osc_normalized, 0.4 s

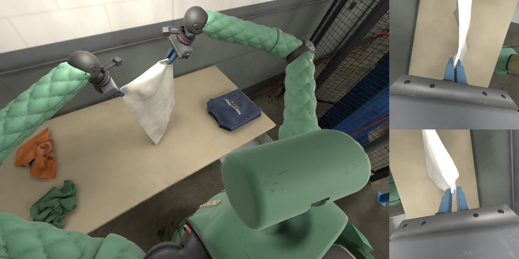R 733 -132 1345, 36 36 -86, 92 0 38, 13. L 724 108 1264, 18 -40 -90, -98 0 -20, 3. Base. Camera 113 201 1828, 43 -38 -82, -56 -83 9

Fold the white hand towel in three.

[0.328, -0.061, 0.000, 0.091, 0.062, 0.042, 0.89, 0.357, 0.021, 0.264, 0.201, -0.088, 0.057, 1.00, 0.000, 0.000, 0.000]
